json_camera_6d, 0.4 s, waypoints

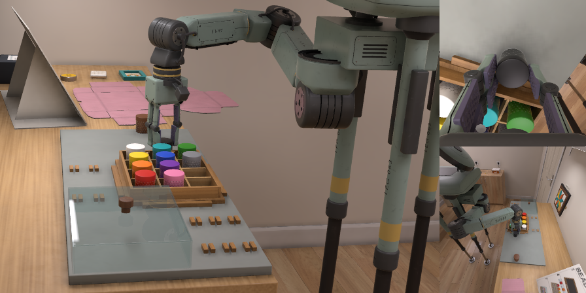R -129 -18 1710, -6 95 30, 84 -12 53, 40. Base. Camera 576, 6 -95 -30
{"arm": {"position": [-0.129, -0.018, 1.710], "rotation": [-0.542, -0.286, 0.790, 0.838, -0.118, 0.533], "gripper": 0.040}, "base": [0.000, 0.000, 0.000]}

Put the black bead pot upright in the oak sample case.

{"arm": {"position": [-0.125, -0.061, 1.694], "rotation": [-0.662, -0.265, 0.701, 0.747, -0.159, 0.646], "gripper": 0.031}, "base": [0.000, 0.000, 0.000]}
